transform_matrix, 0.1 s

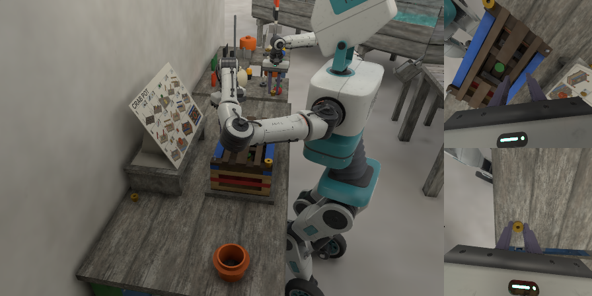R 448 -302 148, 0 0 -100, 96 28 0, 28. L 389 262 228, 0 0 -100, 43 91 0, 44. Base. Camera -156 1178 900, 43 -69 -58, -85 -53 -1
right matrix: -0.277 0.961 -0.004 0.448 0.961 0.277 0.000 -0.302 0.001 -0.004 -1.000 0.148; gripper: 0.028
left matrix: -0.905 0.425 -0.003 0.389 0.425 0.905 0.000 0.262 0.003 -0.001 -1.000 0.228; gripper: 0.044
base: 0.000 0.000 0.000

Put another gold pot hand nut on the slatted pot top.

right matrix: -0.285 0.958 -0.004 0.447 0.958 0.285 0.000 -0.299 0.001 -0.004 -1.000 0.159; gripper: 0.015
left matrix: -0.909 0.417 -0.003 0.389 0.417 0.909 0.000 0.266 0.003 -0.001 -1.000 0.239; gripper: 0.047
